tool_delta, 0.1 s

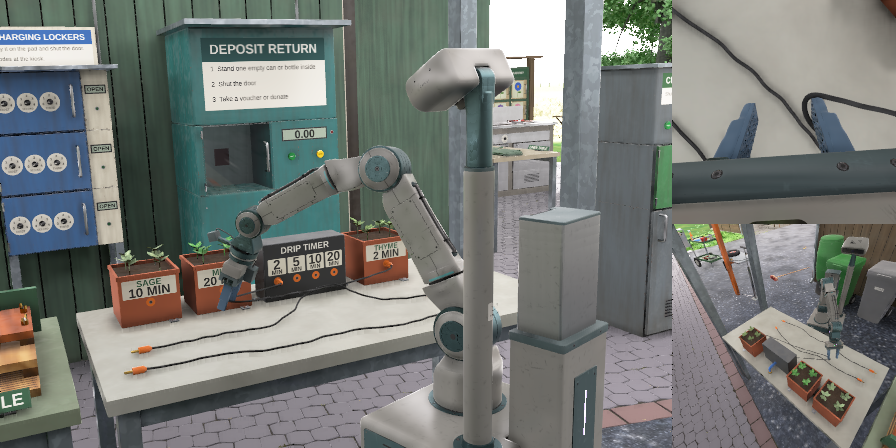R -289 513 1619, -37 92 15, 25 -6 97, 49. Base. Camera 602, -1 20 98, 100 4 0

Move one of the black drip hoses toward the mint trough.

R501492500503501498498 B500500500
